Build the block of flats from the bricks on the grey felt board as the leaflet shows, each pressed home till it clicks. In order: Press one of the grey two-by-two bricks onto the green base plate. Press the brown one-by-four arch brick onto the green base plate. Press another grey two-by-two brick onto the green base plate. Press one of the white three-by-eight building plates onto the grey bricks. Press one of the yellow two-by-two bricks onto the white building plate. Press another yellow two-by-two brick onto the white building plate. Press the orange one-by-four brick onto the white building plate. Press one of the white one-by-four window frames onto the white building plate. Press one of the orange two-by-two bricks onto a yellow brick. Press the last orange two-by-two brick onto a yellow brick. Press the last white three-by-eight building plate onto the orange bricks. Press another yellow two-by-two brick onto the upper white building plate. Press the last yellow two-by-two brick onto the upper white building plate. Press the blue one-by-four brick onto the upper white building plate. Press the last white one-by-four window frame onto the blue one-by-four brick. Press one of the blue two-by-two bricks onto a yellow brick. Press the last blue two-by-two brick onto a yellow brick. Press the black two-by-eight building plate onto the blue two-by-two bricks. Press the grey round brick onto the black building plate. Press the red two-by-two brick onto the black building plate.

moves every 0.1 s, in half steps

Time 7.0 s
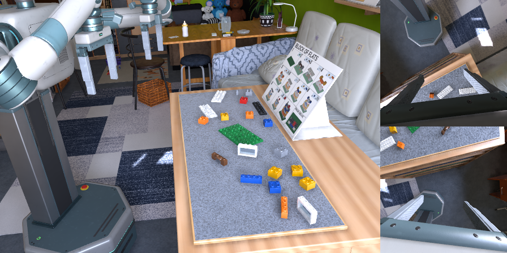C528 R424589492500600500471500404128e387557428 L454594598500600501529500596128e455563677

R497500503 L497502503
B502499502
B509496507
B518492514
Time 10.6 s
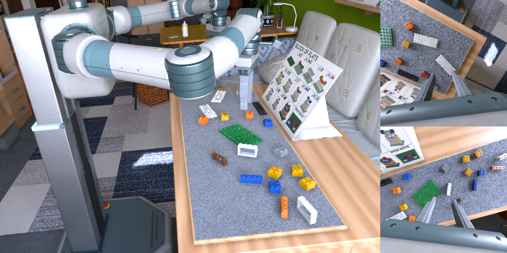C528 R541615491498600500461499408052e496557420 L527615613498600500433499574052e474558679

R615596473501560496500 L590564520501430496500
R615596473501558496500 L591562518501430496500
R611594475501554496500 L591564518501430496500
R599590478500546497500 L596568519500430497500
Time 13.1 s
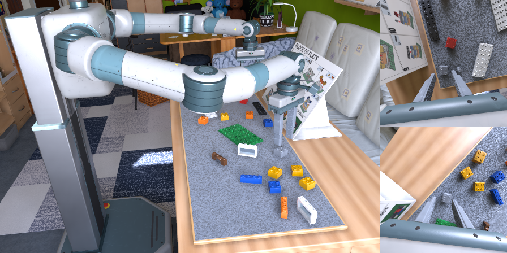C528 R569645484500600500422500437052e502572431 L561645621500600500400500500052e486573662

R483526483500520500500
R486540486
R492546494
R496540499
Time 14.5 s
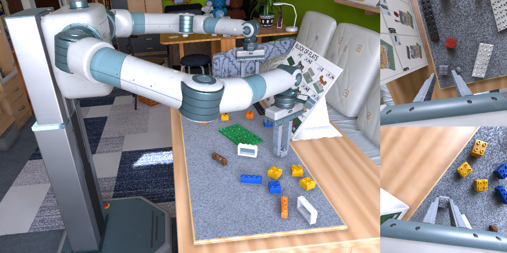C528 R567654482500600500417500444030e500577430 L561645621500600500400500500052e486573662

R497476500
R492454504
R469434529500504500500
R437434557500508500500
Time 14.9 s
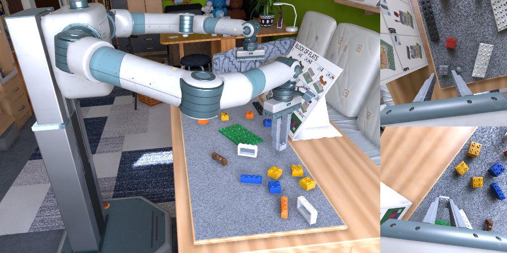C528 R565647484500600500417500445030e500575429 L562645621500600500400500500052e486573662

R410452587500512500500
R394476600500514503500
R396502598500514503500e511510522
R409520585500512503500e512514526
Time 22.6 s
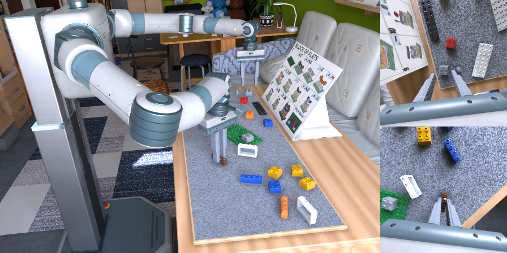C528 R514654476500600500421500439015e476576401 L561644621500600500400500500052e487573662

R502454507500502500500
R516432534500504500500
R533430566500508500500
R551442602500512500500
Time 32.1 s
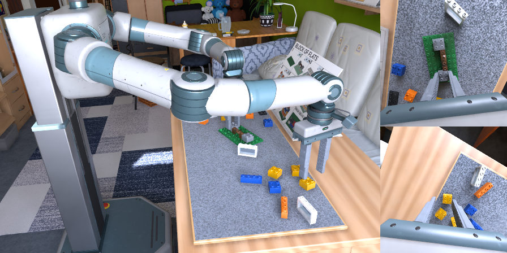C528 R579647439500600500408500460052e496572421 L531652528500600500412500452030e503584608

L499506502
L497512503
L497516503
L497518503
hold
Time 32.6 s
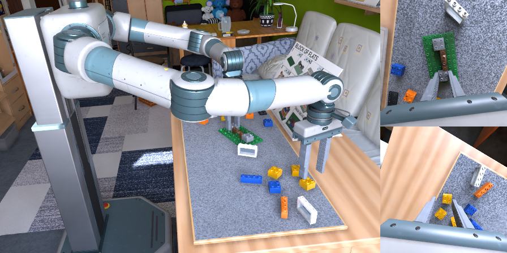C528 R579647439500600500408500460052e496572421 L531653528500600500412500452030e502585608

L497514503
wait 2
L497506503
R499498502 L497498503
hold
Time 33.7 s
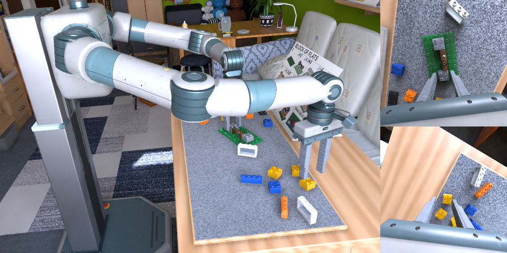C528 R579647439500600500408500460052e496572421 L531653528500600500412500452043e503585608

L497480500
L496462507
L483444533498502499500
L468442564500506500500
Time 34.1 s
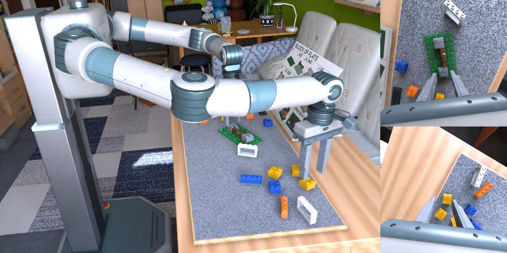C528 R579647439500600500408500460052e496572421 L530647530500600500412500453043e503582610

L452454595500510500500
L443472616500514500500
L437488624499516502500
L436496628500518503525
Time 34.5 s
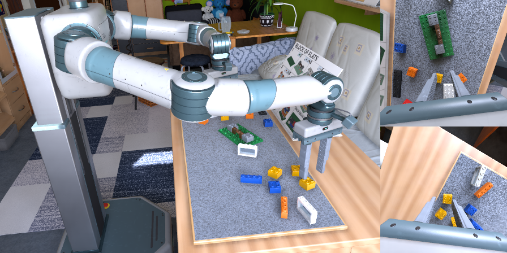C528 R579647440500600500408500460052e496572421 L521642549501600499408501460043e500579629

L436498628500518503500
L437500624502518501500
L442506611502514501500
L452516593502512501500
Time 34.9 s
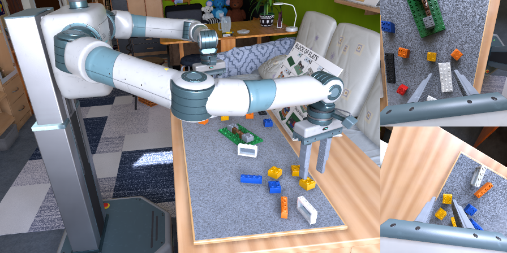C528 R579647439500600500408500460052e496572421 L511642570501600499405501469068e492580651

L469526563
L482532534
L491524514
hold
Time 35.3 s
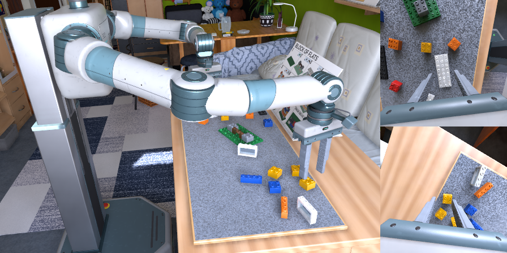C528 R579647439500600500408500460052e496572421 L508647576500600500404500472068e487582658

L499502502
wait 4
L497500500
hold
hold
L498512499
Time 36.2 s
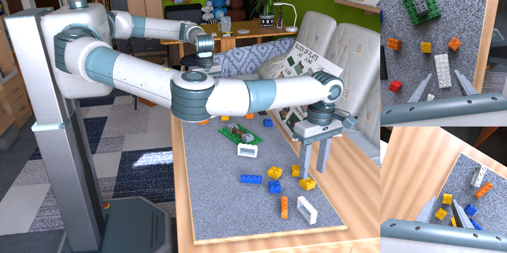C528 R579647439500600500408500460052e496572421 L508647576500600500404500471068e487582658

L500524500
L500536500
L500540500500502500500
L498536499
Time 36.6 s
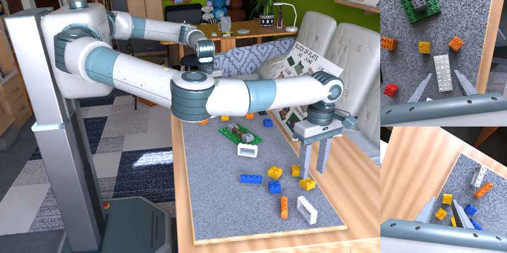C528 R579647439500600500408500460052e496572421 L508653575500600500404500472068e487585657

L497528500
hold
hold
hold
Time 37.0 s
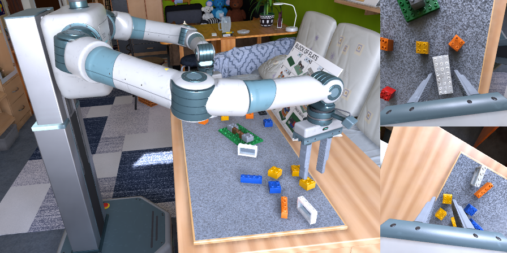C528 R579647439500600500408500460052e496572421 L508656575500600500404500472068e486588657

L499498502500500500460
L499498502500500500460
L499498502500500500460
L499500502500500500490
L499498502500500500490
L497498500500500500490
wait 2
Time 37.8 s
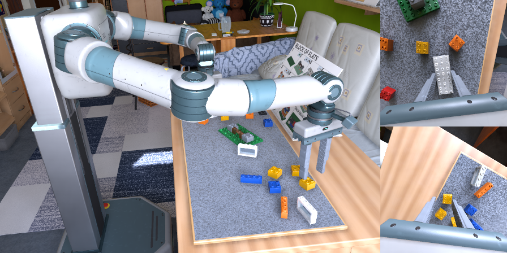C528 R579647439500600500408500460052e496572421 L508656575500600500404500472047e486588657

hold
hold
L499480502
L500460497
L512438473498496499500
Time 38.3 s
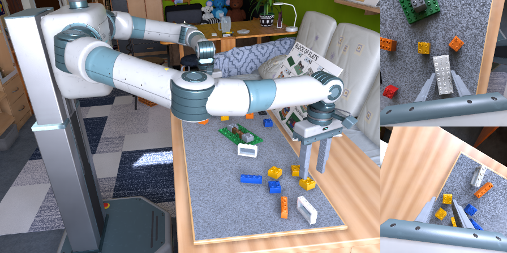C528 R579647439500600500408500460052e496572421 L509652575500600500404500472047e487586657

L523432444500494500500
L540442411500492500500
L549462387500490500500
L555478374500486500500
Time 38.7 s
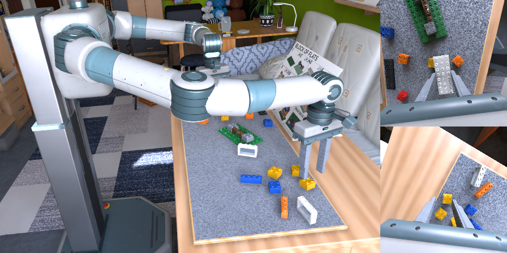C528 R579647439500600500408500460052e496572421 L516644559499600500406499467047e495582644

L557486371498486499500
L557488371500484497500
L557490371500486497500
L556490372500486497500
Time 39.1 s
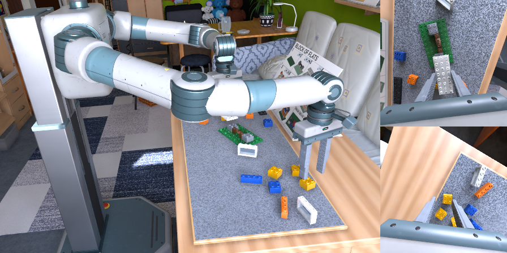C528 R579647439500600500408500460052e496572421 L526642537499600501409499459047e502580621

L556494375498486496500
L549504390498488496500
L541516409498490496500
L526528444
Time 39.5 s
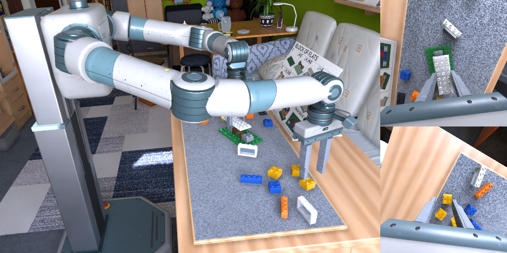C528 R579647439500600500408500460052e496572421 L534643518499600501412500453047e504578599

L513532472
L505526494
hold
hold
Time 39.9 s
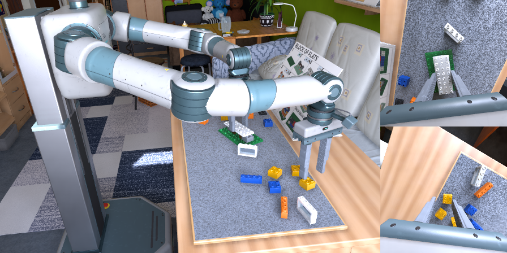C528 R579647440500600500408500460052e496572421 L536647516500600500412500452047e503581595

hold
hold
R488504495500494500500 L496500502
R479510491500490500500 L496502502
R478522489500490500500 L496504502
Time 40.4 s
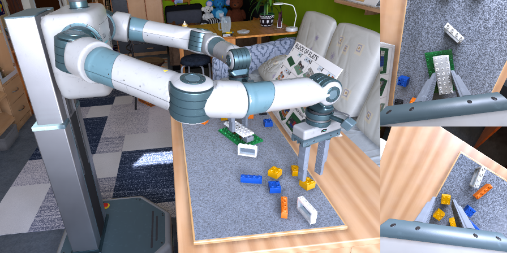C528 R577648438500600500410500457052e494573420 L535648516500600500412500452047e503581595

R485530493 L497506500
R493532499 L499506502
R497526500
R497514503 L497502503
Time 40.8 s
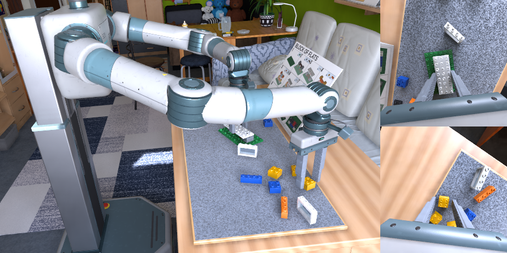C528 R576654437500600500411500455052e493575419 L535649516500600500412500452047e503581595

hold
hold
hold
R499498502500500500460
R499498502500500500460 L499502502499502502500
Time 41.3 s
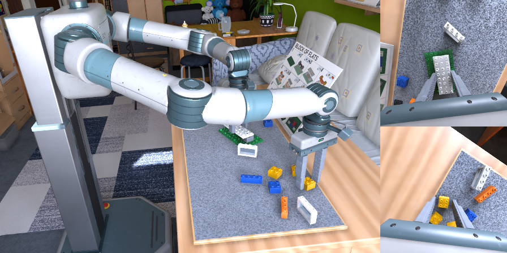C528 R576654438500600500411500455052e493576419 L535649516500600501412501452047e503581595

R496498502500500500460
R496496502498500499470 L497502503
L497500503
L497502503
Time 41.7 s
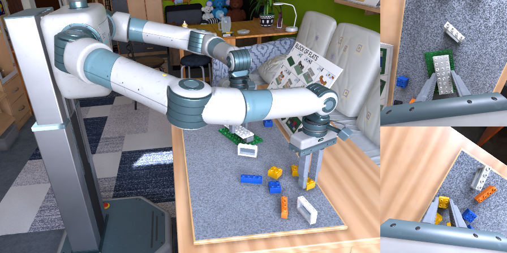C528 R576654438500600500411500455030e493576419 L535649516500600500412500453047e503582595

L497512503
L497524503
L499532502
L497538500
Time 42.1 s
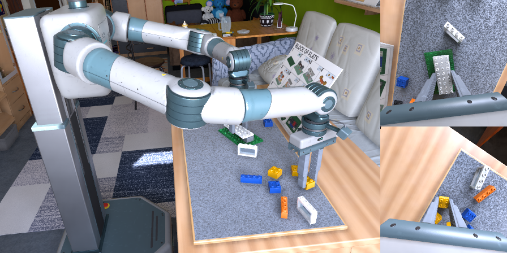C528 R576654438500600500411500455030e493575419 L535649516500600500412501453047e503582595

L497540500
hold
hold
R502500501
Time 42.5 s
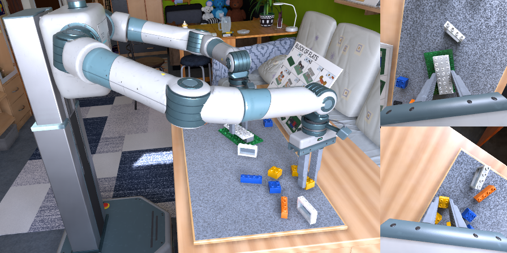C528 R576654438500600500411500455030e494576419 L535650516501600500412501453047e503582594

hold
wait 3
R504500498
hold
hold
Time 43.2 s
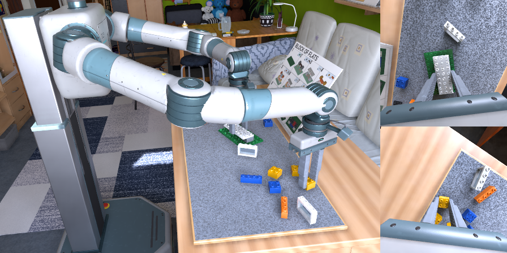C528 R576654437500600500411500455030e494576420 L535650516500600500412501453047e503582594

hold
hold
R500500500 L497522500
L497512500
L497504500
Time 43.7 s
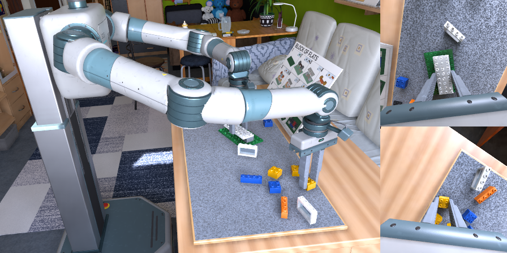C528 R576655437500600500411500455030e494576420 L535650516500600500412501453047e503582594

L497500500
L497498500
L497498500500500500512
hold
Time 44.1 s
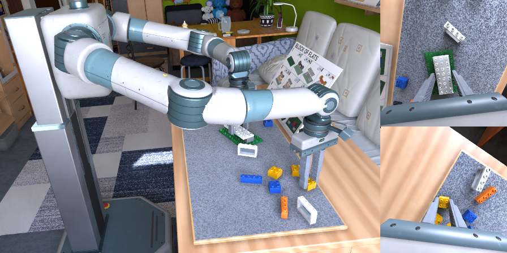C528 R577655437500600500411500455030e494576419 L535650516500600500412500453059e503582595

hold
hold
R496494502 L497494503
R497476503 L497478503
R494452511 L498460509
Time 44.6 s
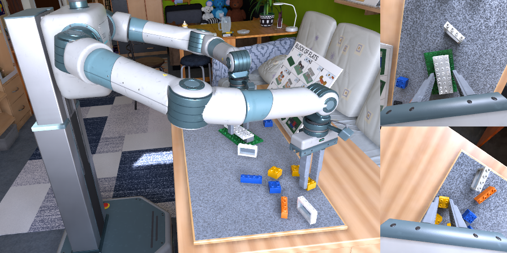C528 R576654437500600500411500455030e493575419 L535649516500600500412500453059e503581595

R480432540 L494440536
R460428576500498500500 L487434572
R443444613e496480492 L482444610
R433462634502498501500e504484501 L480458631499500502500
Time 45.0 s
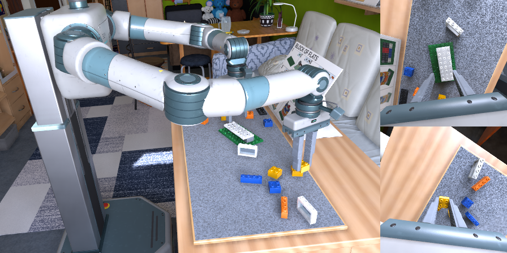C528 R572643447501600499411501455030e492571416 L534639525501600500412501453059e504576606

R427480642e511494512 L478472643
R426486643503498503500e516504521 L478478646
R424488645 L478480646
R426488646502498501500 L478480640
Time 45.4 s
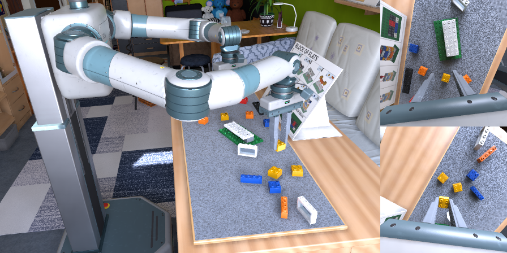C528 R560640472501600500411501454030e493570418 L531635550501600499412500453059e501575630

R427488648 L480482628
R427490645500498503500 L482484613
R433498634 L486488587
R443510613 L489490564
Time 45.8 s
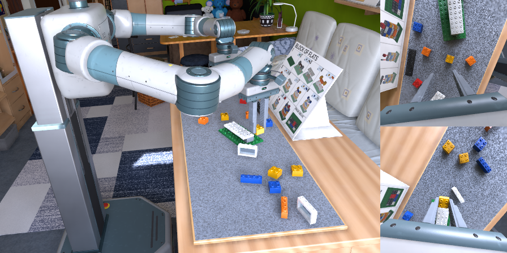C528 R548638496500600500412500453030e499571426 L528632570500600499412500453059e495574648

R460526576 L494494536
R477534541
R490528515
hold
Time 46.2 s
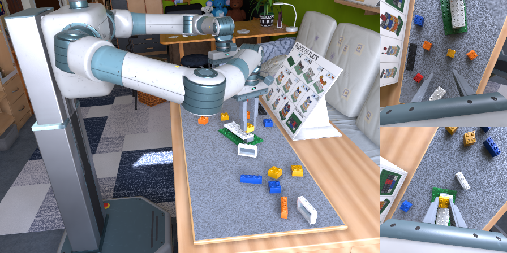C528 R543643506499600500412499453030e502575432 L528631574500600500412500453059e493573651

hold
hold
R497498500
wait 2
R496498499
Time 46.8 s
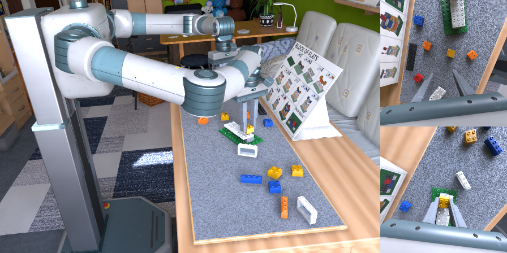C528 R543644506500600500412500453030e502575432 L528631574500600500412500453059e493573651

hold
L497498500
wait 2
R498500499
R498504499
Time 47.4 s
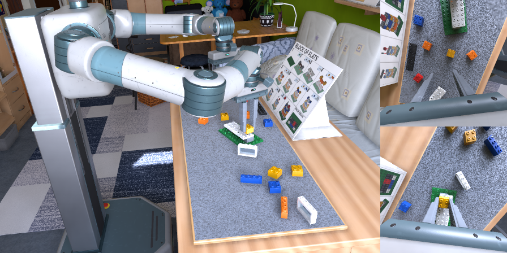C528 R543644506500600500412500453030e502575432 L527631574500600500412500453059e493573651

R498506499
R498506499
R500506500
hold
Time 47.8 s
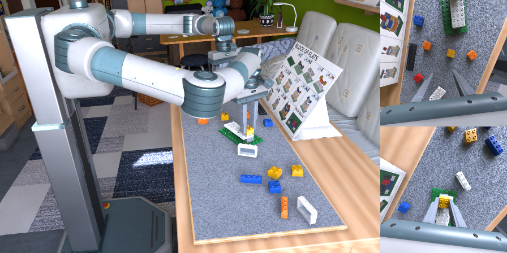C528 R543645506499600500412500453030e501576432 L527631574500600500412500453059e493573651

R497502500
R497500500
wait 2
R497506500
R497512500
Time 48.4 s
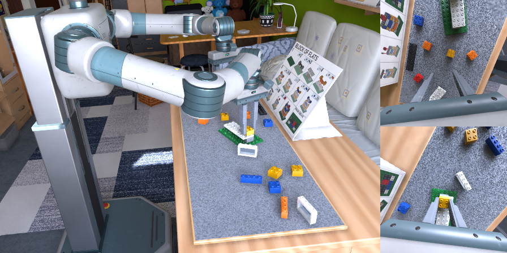C528 R543646506500600500412500453030e501576432 L527631574500600500412500453059e493573651

R497516500
R497518500
R497516500
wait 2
R497506500
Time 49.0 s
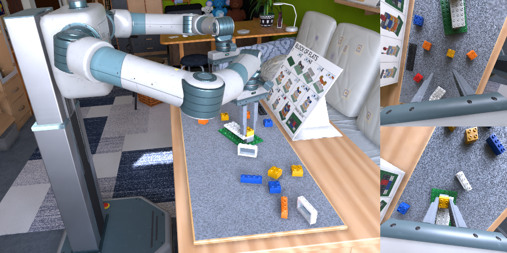C528 R543647506500600500412500453030e501577432 L527631574500600500412500453059e493573651

R497500500
R497498500
R497498500500498500513
hold
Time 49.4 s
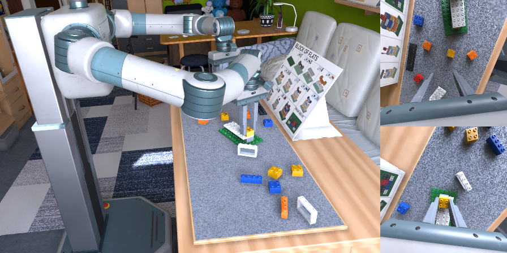C528 R543647506500600500412500453043e501577432 L528632574500600500412500453059e493573651

hold
hold
R497494500 L497500497500502500493
R498476499 L496508483500510500500
R499454489498502499500 L494518466500520500500
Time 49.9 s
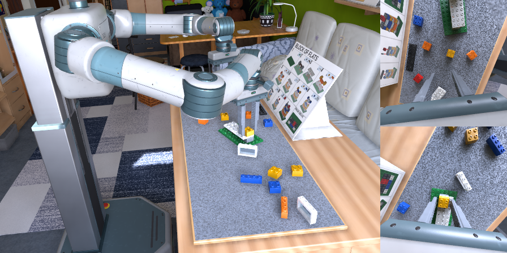C528 R543646506500600500412500452043e501576432 L527632573500600500411500454052e493573651

R504444451498508499500 L492532444500536500500
R508448408500518500500 L490542427500550500500
R513470368500526500500e449476417 L490550421501556498500
R515490349500532500500e439484411 L490554427500552497500
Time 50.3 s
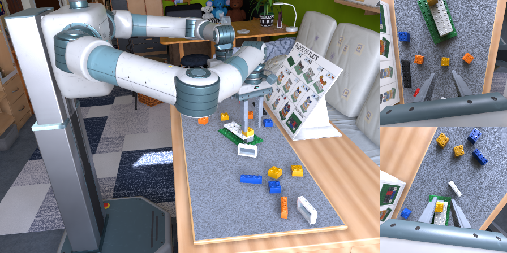C528 R544638493500600500408500460043e497571423 L526639563499600500402499478052e497577642

R516502342500536500500e435492415 L492552450498536499500
R516506342500538500493e434496422 L495546475
R516506342500540500500e435498431 L498528493500506500500
R515508344500540500500e439496439
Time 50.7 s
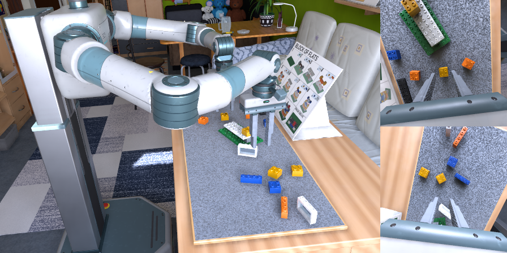C528 R548639466500600501402500481036e485570408 L526647556500600500400500494052e498581636

R516508342498540499500e447492448 L497502500
R516508342498540499500
R518506343498538499500
R515506347498536499500
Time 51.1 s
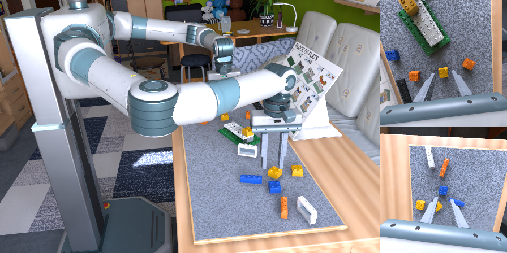C528 R551640438500600501400500505036e475568399 L526647556500600501400500494052e498582636

R513512358498532499500
R511518377498526499500
R508528415498516499500
R504534454497508500500
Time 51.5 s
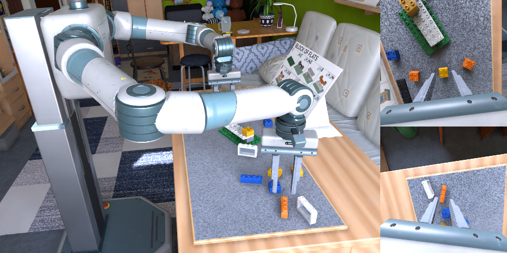C528 R553644416500600501402500521036e470569395 L525647556500600500400500494052e498582636

R500526484
R500512497
hold
hold
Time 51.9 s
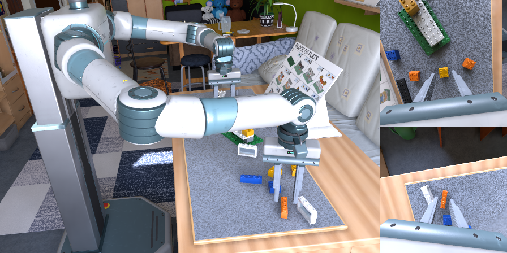C528 R553647414500600500403500522036e470570396 L526647556500600500400500494052e498582636

hold
hold
L499498502
R499496504
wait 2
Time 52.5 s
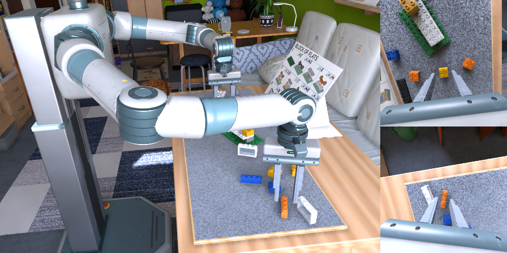C528 R553647414500600500403500522036e470570396 L526647556500600500400500494052e498582636

hold
L497514500498502499500
L497530500
L496540502
L499536502500502500500
